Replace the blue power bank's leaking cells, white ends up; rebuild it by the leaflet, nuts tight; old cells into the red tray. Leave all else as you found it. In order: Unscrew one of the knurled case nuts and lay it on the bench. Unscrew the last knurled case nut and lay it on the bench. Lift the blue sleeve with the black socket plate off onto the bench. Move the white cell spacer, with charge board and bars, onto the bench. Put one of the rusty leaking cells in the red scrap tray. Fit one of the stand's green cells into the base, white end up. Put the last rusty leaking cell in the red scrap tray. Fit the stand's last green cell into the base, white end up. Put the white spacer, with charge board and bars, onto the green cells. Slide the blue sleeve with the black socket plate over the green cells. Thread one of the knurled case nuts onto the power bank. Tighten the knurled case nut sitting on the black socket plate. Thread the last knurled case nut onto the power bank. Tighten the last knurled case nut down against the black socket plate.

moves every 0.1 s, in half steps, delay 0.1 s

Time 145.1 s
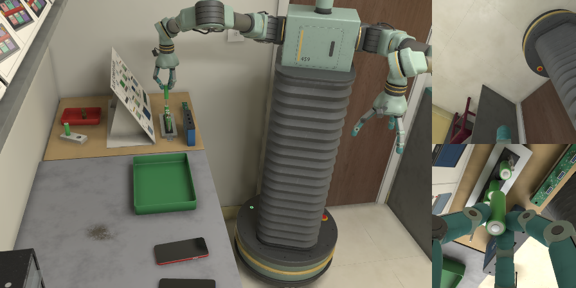C533 R453688643500600500598500518011t500478648i506505646m493505646e495599597 L632668523500600500401500517142t500582647i571459647m429459647e691619560

R501522502498500501500
R503546501
R503562501
R503562501498500501500
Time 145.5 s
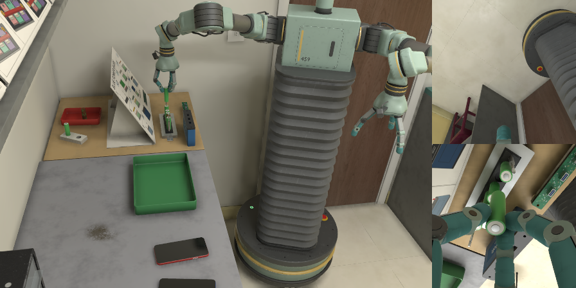C533 R453692643500600500598500518011t500478648i506505646m493505646e494601597 L632668524500600500401500517142t500582647i571459647m429459647e691619560

R501568502
R501574502
R502574503
R504564502
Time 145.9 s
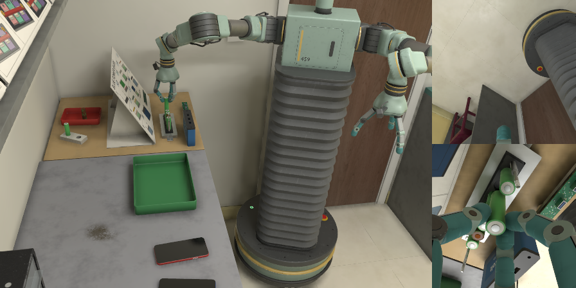C533 R453704643500600499598500518011t500478648i506505646m493505646e491610596 L632668523500600500401500517142t500582647i571459647m429459647e691619560

R504542502
hold
hold
hold
